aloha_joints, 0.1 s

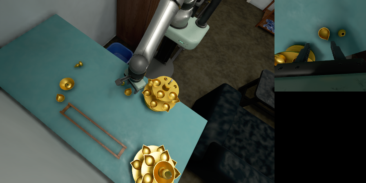R joints -4 48 4 74 -3 58 -154, 667 63 116, 0 0 -100, -30 -95 0, 55. Torso joints 482. Camera 968 187 808, -39 -12 -91, -58 80 15
[-0.063, 0.835, 0.065, 1.300, -0.059, 1.013, -2.696, 0.50, 0.482]

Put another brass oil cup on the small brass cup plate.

[-0.047, 0.880, 0.058, 1.320, -0.058, 0.937, -2.677, 0.50, 0.482]
